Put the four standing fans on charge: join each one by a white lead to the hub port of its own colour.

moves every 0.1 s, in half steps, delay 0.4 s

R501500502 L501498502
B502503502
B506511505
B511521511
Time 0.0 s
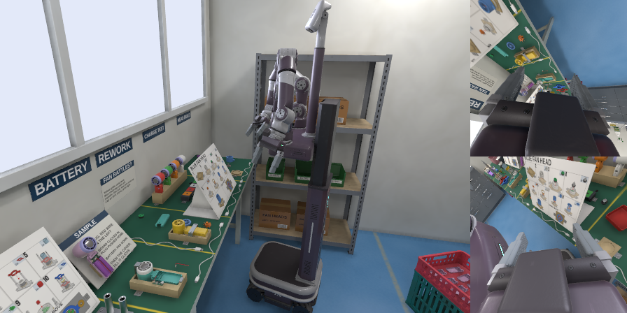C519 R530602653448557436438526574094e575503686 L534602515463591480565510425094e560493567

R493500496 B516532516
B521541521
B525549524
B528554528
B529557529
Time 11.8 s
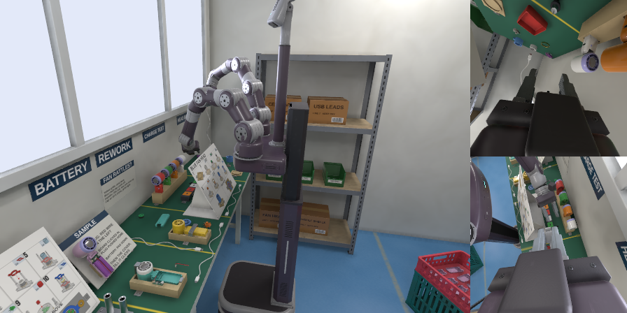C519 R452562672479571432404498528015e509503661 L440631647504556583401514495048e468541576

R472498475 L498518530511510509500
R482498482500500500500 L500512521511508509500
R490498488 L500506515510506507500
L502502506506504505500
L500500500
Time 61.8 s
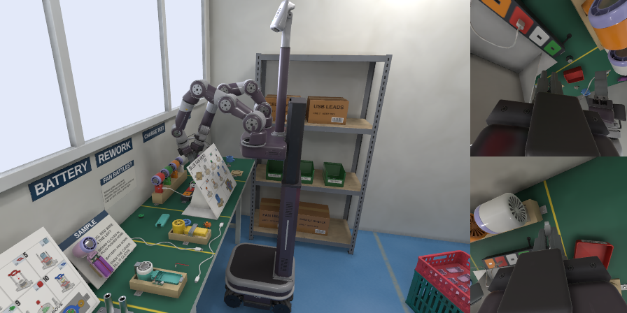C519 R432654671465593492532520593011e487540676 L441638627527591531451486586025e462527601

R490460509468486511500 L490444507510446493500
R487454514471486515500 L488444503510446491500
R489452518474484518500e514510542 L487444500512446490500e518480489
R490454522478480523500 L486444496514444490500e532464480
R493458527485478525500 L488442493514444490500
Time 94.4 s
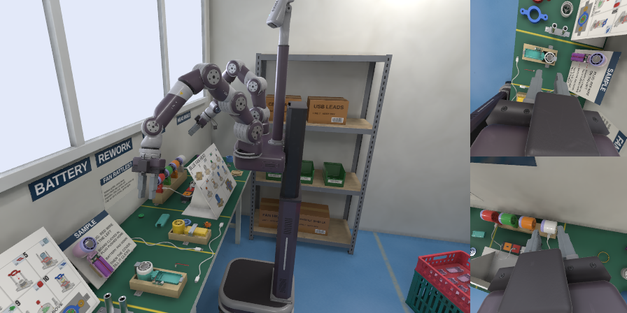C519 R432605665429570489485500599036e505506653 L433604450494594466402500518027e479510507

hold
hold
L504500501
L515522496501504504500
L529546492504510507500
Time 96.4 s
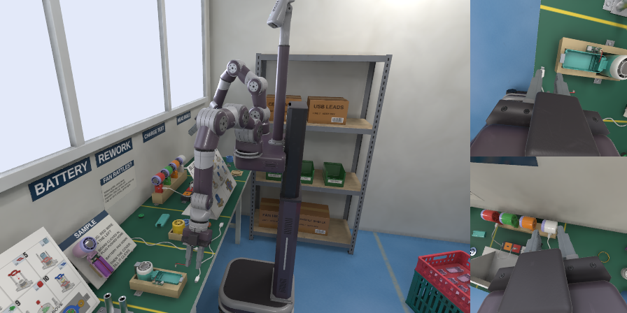C519 R432605664429570489485500599036e505506653 L473671442491594468402497520027e485549475

hold
hold
hold
L498498501
L498498501
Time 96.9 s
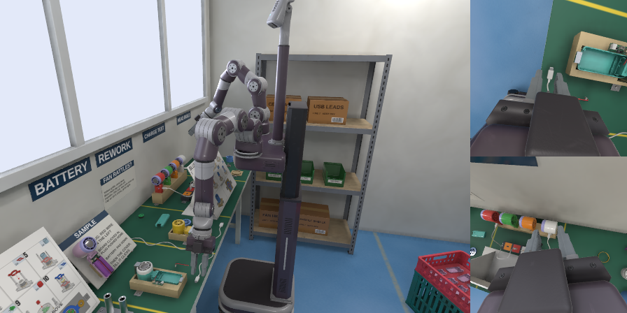C519 R432605664429570489485500599036e505506653 L475675442494594466402500518027e484553475

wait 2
L501500502
L499504502
L499508502
L499508502
L499508502
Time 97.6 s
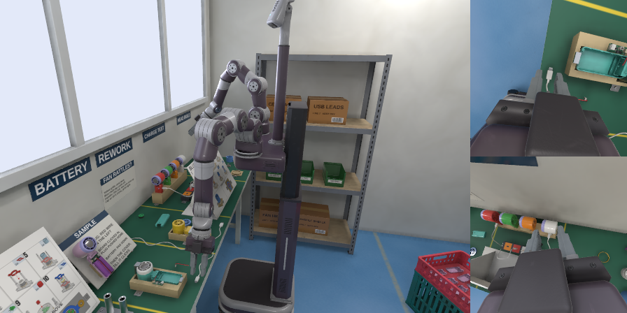C519 R432605664429570489485500599036e505506653 L475675442494594466402500518027e484554475

L499510502
L501510502502500499500
L501508502
L502506501
L502508501
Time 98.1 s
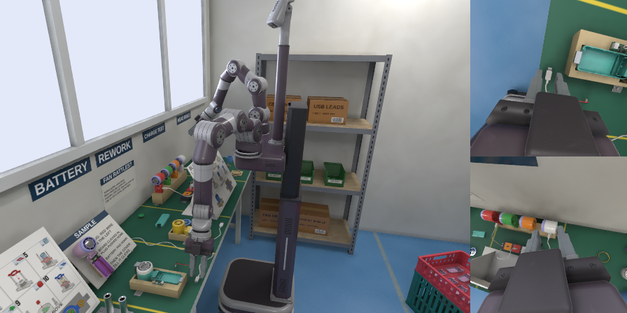C519 R432605664429570489485500599036e505506653 L474678442494594466402500518027e483557475

L502508501
L501508502
L502498501
hold
L500498500
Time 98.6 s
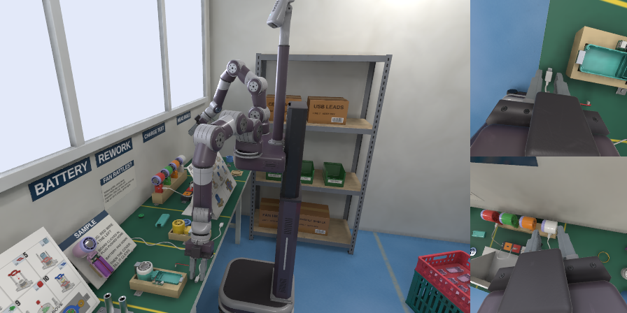C519 R432605664429570489485500599036e505506653 L474681442494594467402500518027e483559474

hold
hold
hold
L501498504498500501500
L502498508499502502473
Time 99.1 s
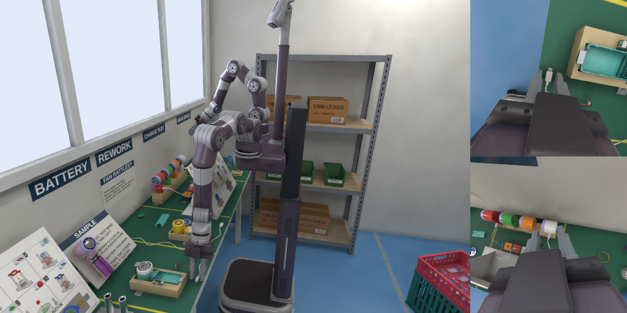C519 R432605664429570489485500599036e505506653 L474681442494594467402500518027e483559474

hold
L503498503500500500500
hold
L501496502
R501500502496508501500 L499488504
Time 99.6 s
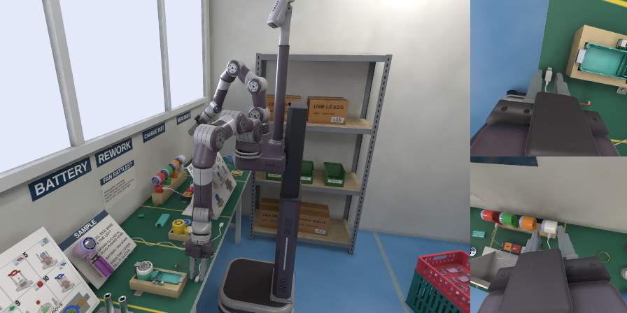C519 R432605664429570489485500599036e505506653 L474681443493594466402499518011e483559474

R500500500492516502503 L498472509
R496498495490520501500 L490446522
R495500489488522501500 L481424541
R491500484486524502500 L470408563494500495500
R489502476484526501500 L462400584491502490500
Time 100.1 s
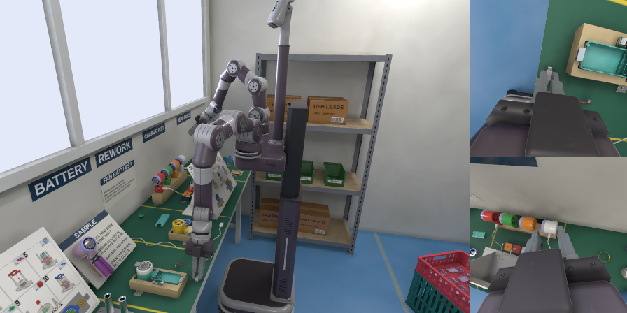C519 R431605664429569491489502599036e505506652 L474679444494594466402500518011e483556475

R485500469482526501500 L458398606487502485500
R485500463481528499503 L459396623485502484500
R485498454479528498500 L476396630483504484500
R485498448475528499500 L499396632483504484500
R489496441472528498500 L528396629483504484500
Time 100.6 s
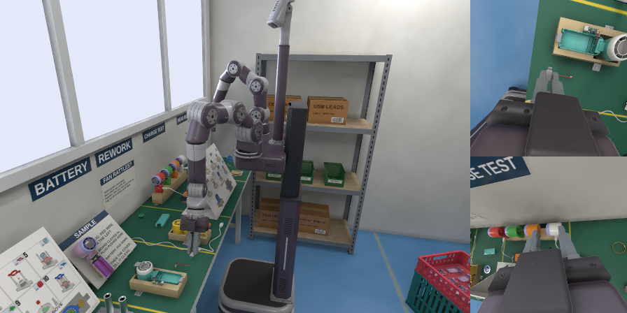C519 R429605659427568498511515598039e505507647 L466657459497592461402505519011e471533493

R492494436470530496500 L552396622483504486500e538420637
R494492431469530493500 L572396610484502488500
R497488426466528491503 L583396599485502490500
R502486420464526492500 L578398581485504492500
R507488419463526488500 L567400564486502494500
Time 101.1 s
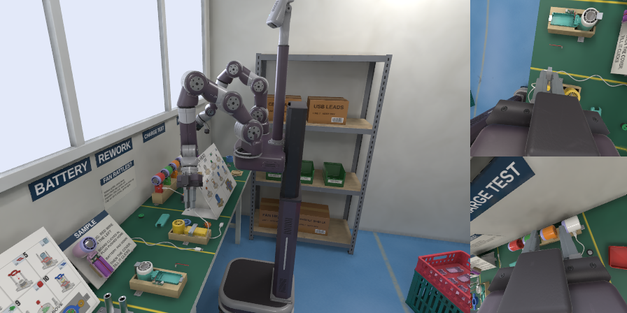C519 R424605643429570502539537584042e504507638 L465627496508583445405522520011e469510530

R512486413463526486500 L545400547488502495500
R517484408462524484500e504490484 L523398535489502499500e628474481
R520484405461524482500e510488476 L494398523490500503500
R522484404461524480503e513494480 L472398517491500505500e565486475
R523484401460522478500e513496482 L451396517490502509500
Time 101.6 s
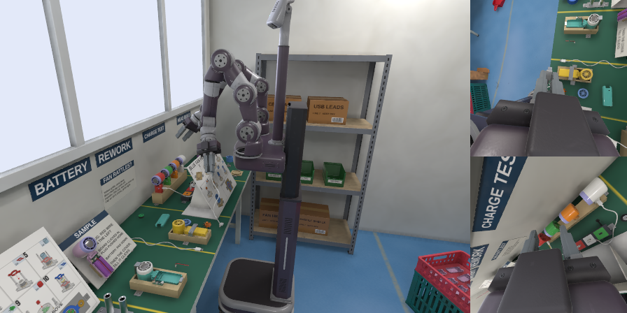C519 R425602622436577495563555555045e505504630 L483599517509575434407529521011e503493547

R526488405460520476500e514504483 L439396518491502513500
R528486402460518476500e510506485 L429396521492502515500
R528488404460516476500 L421396521492502517500
R525490409462516476500 L415396523495502518500
R523492414464514475500 L415396523495502518500
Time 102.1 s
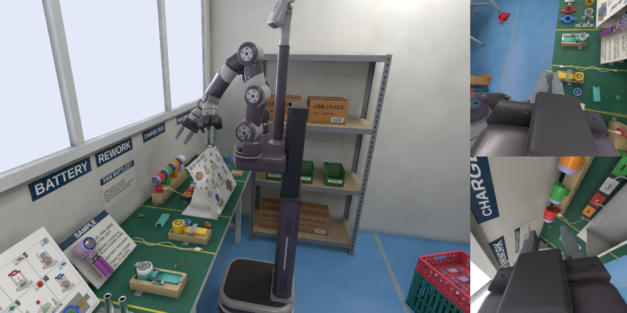C519 R431599596449583478581555519048e507502624 L474572522503570429405524520011e522489541

R523496420465512475500 L415396523495500518500
R518498428465512475500 L421396521495500518500
R514500435465512475500 L430398518496500516500
R511502445468510476500 L442398515496502514500
R509502454471508479500 L454404513497500511500
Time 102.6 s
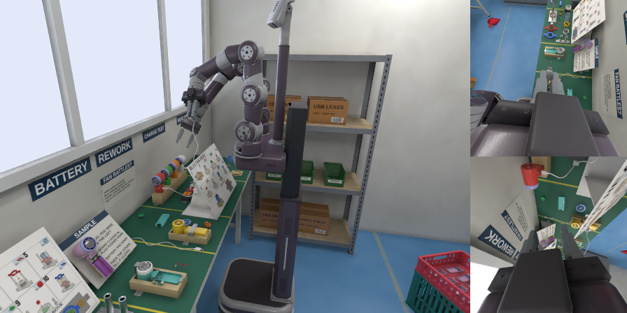C519 R437597574462583459592539493048e507505620 L455547527493568427403512520011e517488543

R506502463473508481500 L465414510496500509500
R503504474476508482500 L477436507
R501504483478506483500 L487458504
L494480502
R502500499495500497500
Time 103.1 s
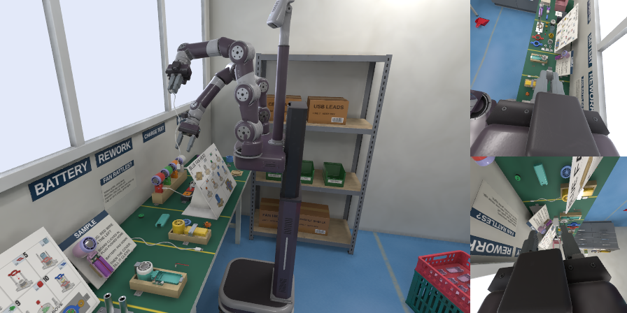C519 R441598558475575439596513476048e503511617 L439522531486565425402501520011e508489547

hold
hold
hold
hold
hold
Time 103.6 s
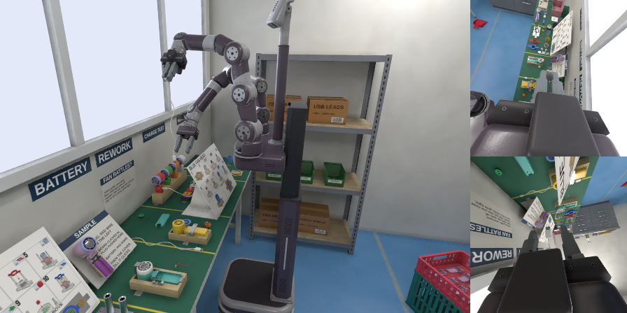C519 R441599554480569431596500472048e500514617 L436515531485564424402500520011e506489548

L505498503
hold
hold
hold
hold
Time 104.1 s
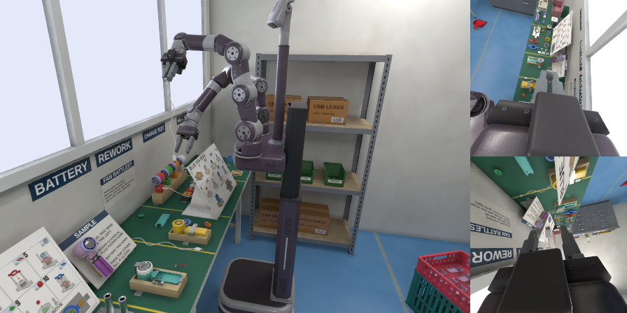C519 R441599554480569431596500472048e500514617 L435515531485564425402500520011e506489548

R497500488500498500500
R490504474500496500494
R481510458500490500500
R476512447500486500500 L502498499
R482508451500490500500
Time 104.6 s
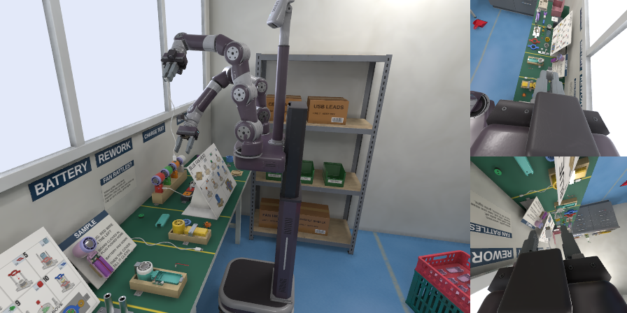C519 R440599554480569431596500472048e499514616 L436515531485564425402500520011e506489548

R490504465500494500500
R499498482
R503496495
hold
hold
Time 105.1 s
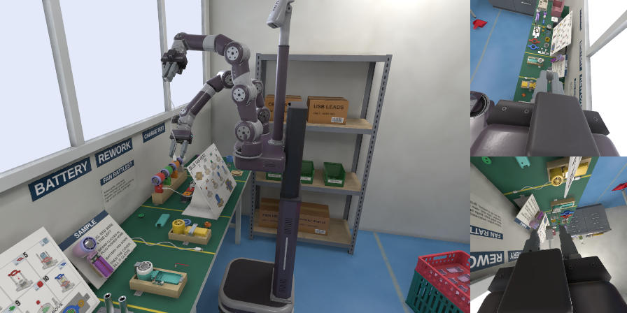C519 R435602541487570430598499481042e492520609 L435515531485564425402500520011e506489548

hold
hold
R502498499501500502494
R504498499501498502460
R504498499500498500465
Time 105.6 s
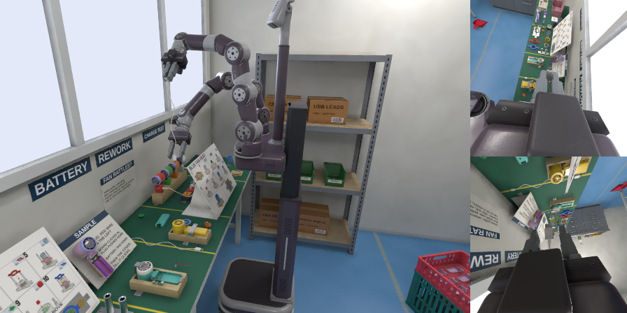C519 R435602541487570430598500482042e491520609 L436514531485564425402500520011e506489548

hold
hold
R501498504 L502498501502500499500
R498502521505500503500 L505502503507500490500
R494508543512498505500 L504510505513502480500
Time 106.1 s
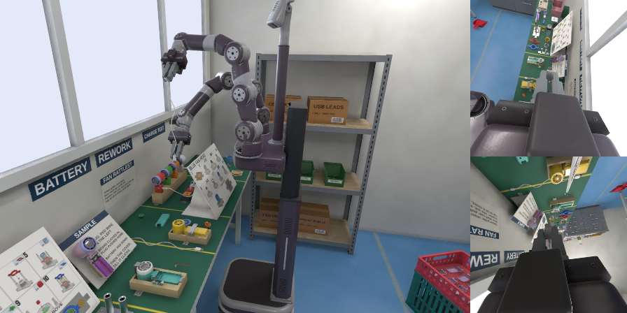C519 R435602540487570430598500483015e491520609 L436514531485564425402500520011e506489548

R490516580518494503500 L492536507516504477500
R487526612523494501500 L478566509518506476500
R490532628523492501500 L466592512519506478500
R494536629523490501500 L460606514520508482500
R502536620521488500500 L459614516519510486500
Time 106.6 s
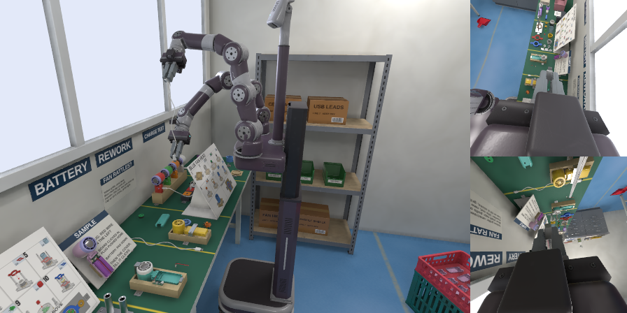C519 R434603547487573433599503484015e491519612 L435517532490570429403508521011e502490549

R508536612518486499500 L460618520518512489500
R516538604516486497500 L463620523516512491500
R520540598516486497500 L465622529516514491500
R525542591514484498500 L468622534515516494500
R527544586514480498500 L472620539515518496500
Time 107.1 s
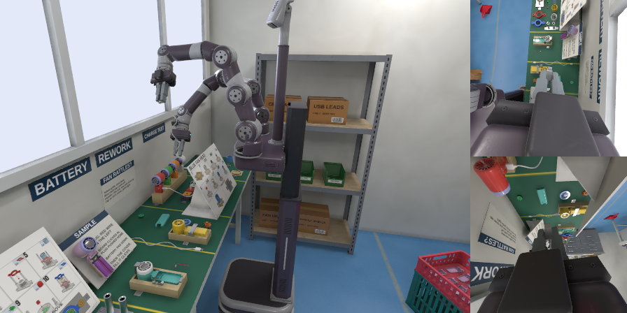C519 R431613582492585448600507495015e487518624 L424547535500583444408522532011e490494551

R529548579513476496500 L476618545515522496500
R530550575512474497500 L482618551516524497500
R532552568510472497500 L488616560516528497500
R533554563510468497500 L494614566516532499500
R531556557510464497500 L502610572515534500500
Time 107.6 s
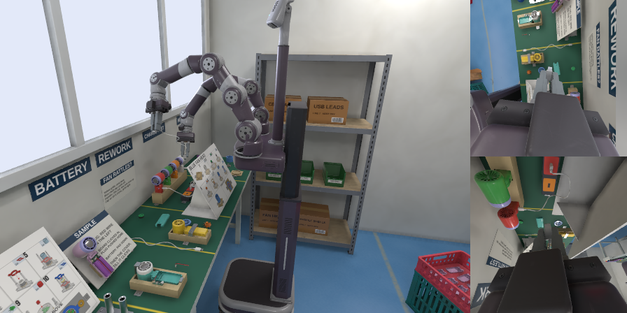C519 R436624604500591458599505510015e484522632 L415577543500589454414523546011e477502554

R528558554508462498500 L508606579515538502500
R524560547506458498500 L514602583516542504500
R519562542504456499500 L519598586514546504500
R513564538502452501500 L521596587514548504500
R510564533501448502500 L521596587512552507500
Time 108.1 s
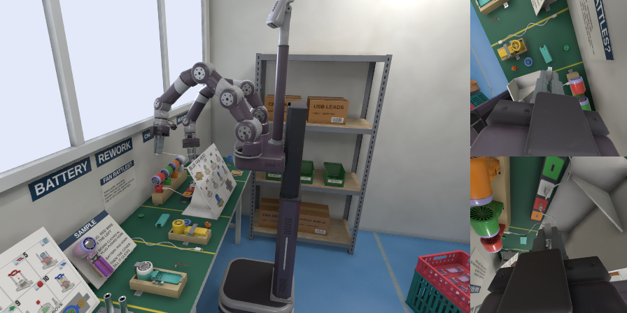C519 R444640623515594468591500542015e478531639 L413611562490594468433517572011e469512562

R507564525501444502500 L520600584512556507500
R504562520501440502500 L519600580511560509500
R503546512500440500500 L513594567511562509500
R504528505498444501500 L509584552511558509500
R502512501498456501500 L505564532509548508500
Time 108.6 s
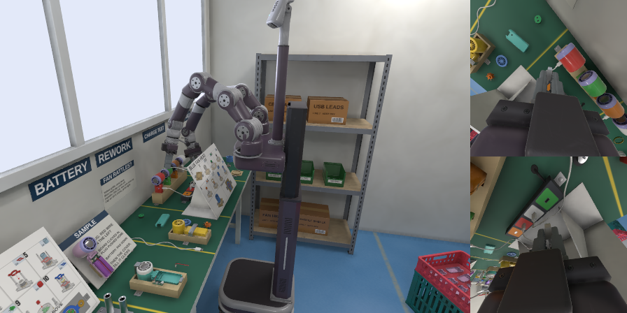C519 R447658633527594479563499578015e471546641 L417638584476596486471507596011e465525574

R502502501500468500500 L503542518506536507500
R502496501501482502500 L502520508503520503500
hold
R502498499 L501498502
hold
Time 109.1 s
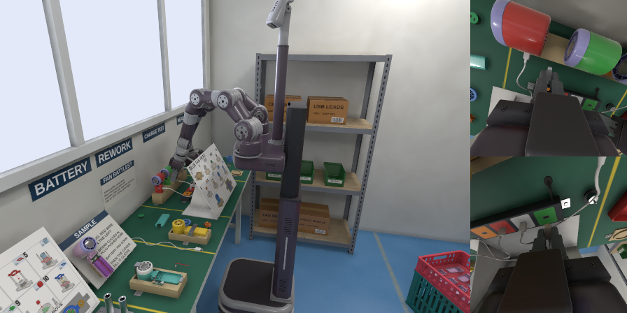C519 R448665635533594492524500597015e468554638 L418657596467594504514501599011e465542577

hold
R502500499
R501504498
R499508498
R499510498499500498500
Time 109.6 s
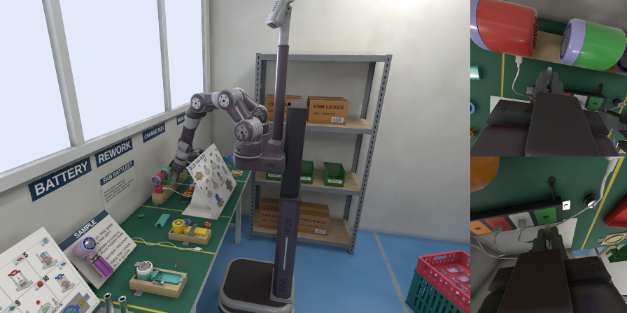C519 R448665635533594493519500598015e468553637 L418659596467594507520500598011e465543576

R500510500 L502498499
R500510500
R502508499
R502506499
R501506498
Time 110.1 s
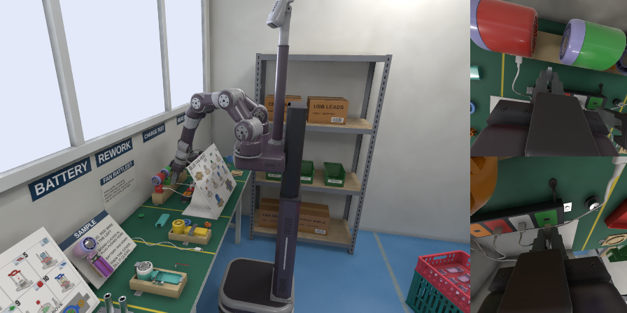C519 R447668635534594493519500598015e467556637 L418659596467594507520500598011e465543576

R501506498
R502506499
R502506499
R502506499
R502498499500500500500
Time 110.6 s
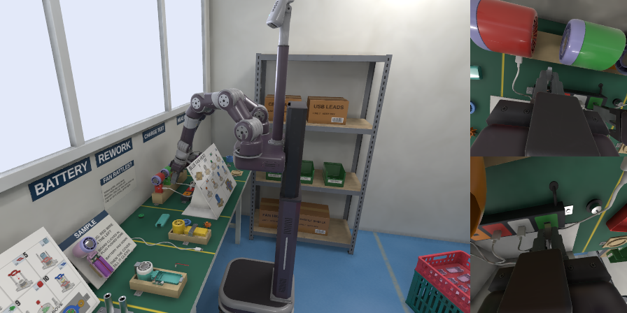C519 R447670634534594493520500598015e467558637 L418659597466594507520500598011e465543576

hold
R500498500
hold
R500498500501500502500
hold
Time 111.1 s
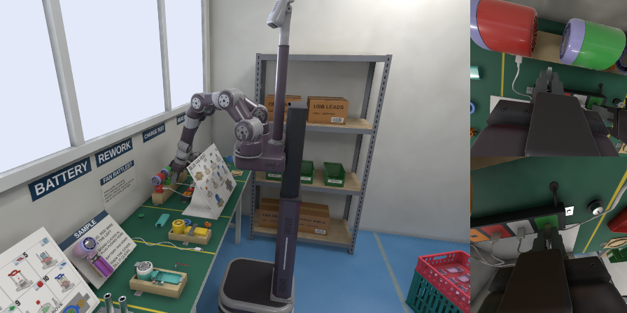C519 R447671634535594493520500598015e466559637 L418659597467594507520500598011e465543576

hold
R500500500
R502500499
R504502499
hold
R506502498
R508502498
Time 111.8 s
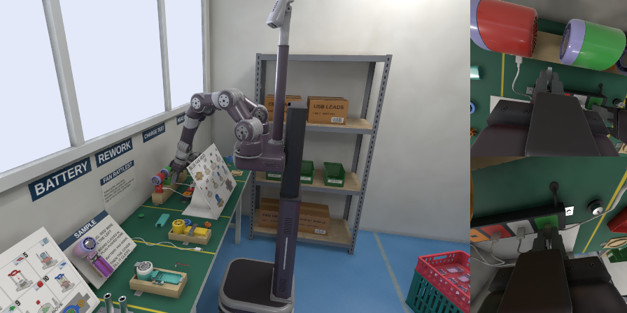C519 R447671634534594493520500598015e466559637 L418659596467594507520500598011e465543576

R510502497
hold
hold
R504500499500500500508
R498500501
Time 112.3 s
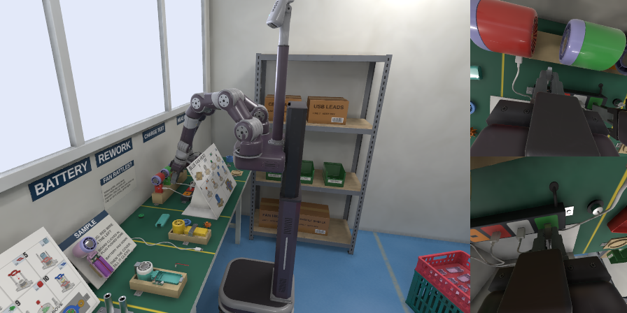C519 R447671634533594493520500598015e467558637 L418659597467594507520500598011e465543576

R492500502501500504500
R488498501502500508500
R486498502501500512508
R486498502501500512500
R490498503501500510500
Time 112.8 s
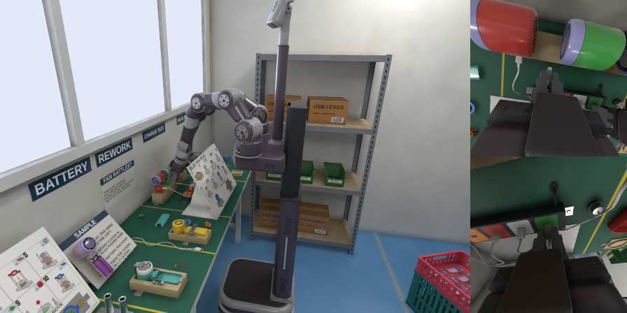C519 R447671634533594493520500598016e467559637 L418659596466594507520500598011e465543576

R494500502502500508500
hold
hold
R500500500
hold
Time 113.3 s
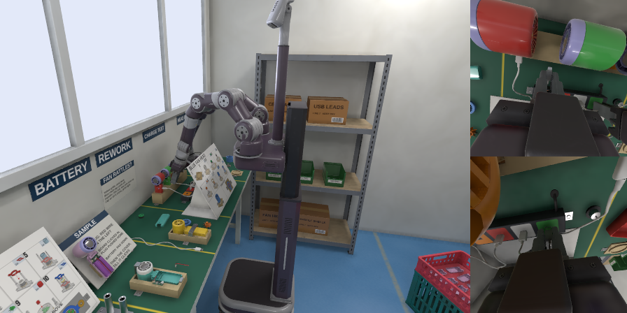C519 R445671635525597495520500598016e468556637 L418659596467594507520500598011e465543576

hold
R500500500501500502490
hold
hold
hold
hold
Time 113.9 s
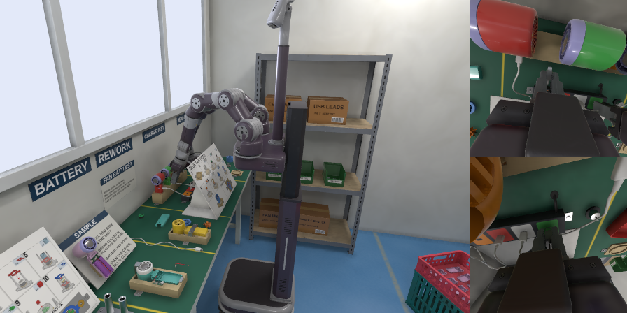C519 R444671635525597495520500598016e468556637 L418659596467594507520500598011e465543576

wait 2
R500504500
R500508500
R500510500
R500512500
R500514500
R500516500
R500516500
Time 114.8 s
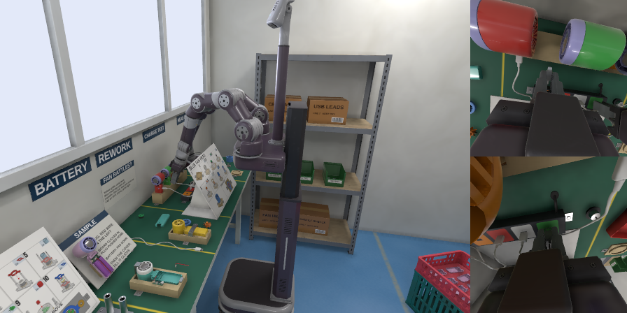C519 R444671635525597495520500598015e467557637 L418659596466594507520500598011e465543576

R502516499
R502518499
R502522499
R502524499
R500500500500500500500
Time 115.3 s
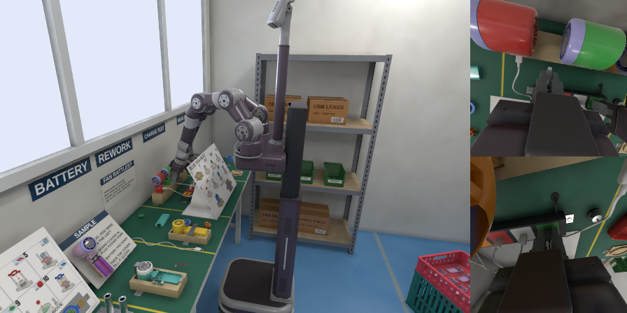C519 R444672635525597495520500598015e467558637 L418659596466594507520500598011e465543576

hold
R500500500501500502500
hold
hold
hold
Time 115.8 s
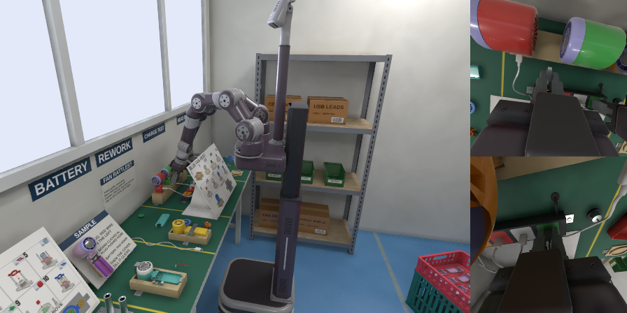C519 R444672635526596495519500598015e467559637 L418659596467594507520500598011e465543576

hold
R502498499
R502496499
R502494499
R502492499
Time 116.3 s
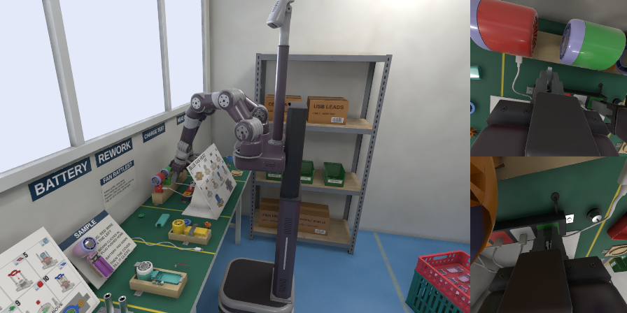C519 R444672635525597495519500598015e467558637 L418659596467594507520500598011e465543576

hold
hold
R502492499500500500513
hold
hold
hold
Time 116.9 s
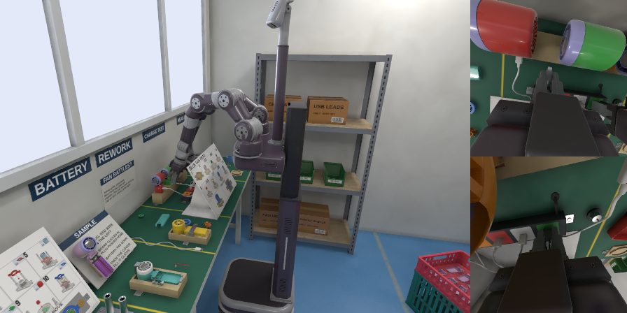C519 R444672635525597495519500598015e467558637 L418659597467594507520500598011e465543576

R500492500
R496470501
R487444506501500504503 L502498501
R472420517509496510500 L503498503
R460406528518490520500 L501498504502498499500
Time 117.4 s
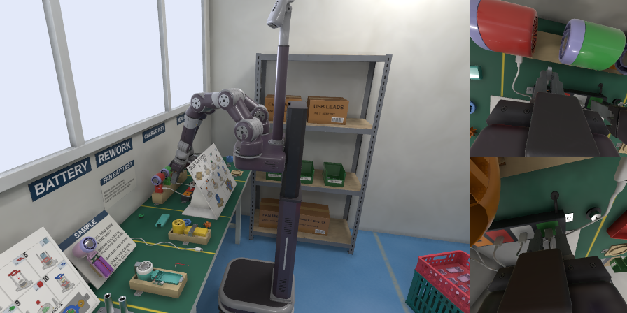C519 R444671635525597495519500598028e468557637 L418659597467594507520500598011e465543576

R453402539525484530500 L500498506
R449402546530480539503 L500498508502498501500
R451400554530476545500 L501498510501498502500
R459400558524472547500 L500498513
R472400562515472550500 L500498515500498500500
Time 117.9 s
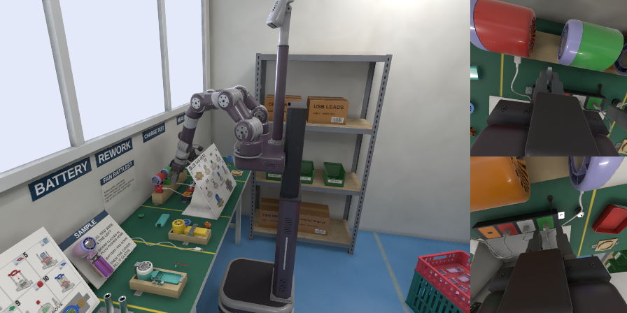C519 R437653640514599505515493599031e473539636 L418659597467594507519499598011e465543577

R487402562504472551500 L500498515
R506410555493474548500 L503498516
R517420545482478545500 L504500515
R523428535473482543500 L503500516501502502500
R523440522469486538500 L502502514501504502500
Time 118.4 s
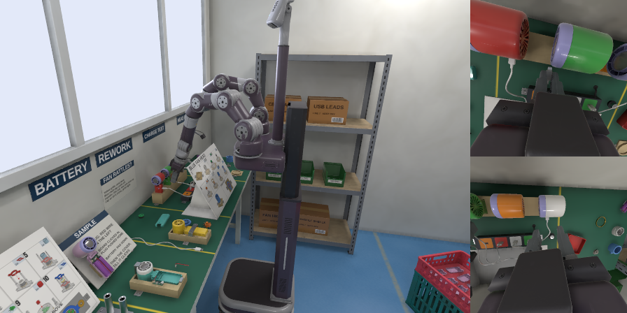C519 R426626655467592521500477597034e494519640 L417659601466594507517499599011e464543580

R519458509473488529500 L503502512501504502500
R513472502480492518500 L504500507498504501500
R506486498490498509500
R501496498497500503500
hold
